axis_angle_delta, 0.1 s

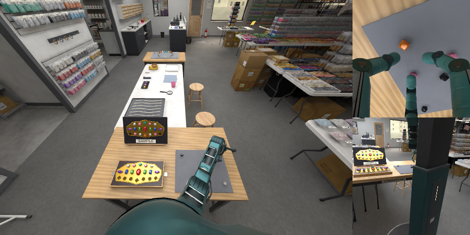R 392 -415 57, 0 1 -100, -37 93 1, 43, tips 0 -30 153, 26 15 153, -26 15 152. Base. Head -19 45. Camera 106 -28 833, 67 -23 -71, -33 -94 0

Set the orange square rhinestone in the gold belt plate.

position: -0.4 -2.4 -1.6; rotation: -0.24 -0.12 -0.96 2.6; gripper: 4.3; thumb: 0.0 0.0 0.0; index: 0.0 0.0 0.0; middle: 0.1 -0.1 0.1
base: 0.0 0.0 0.0
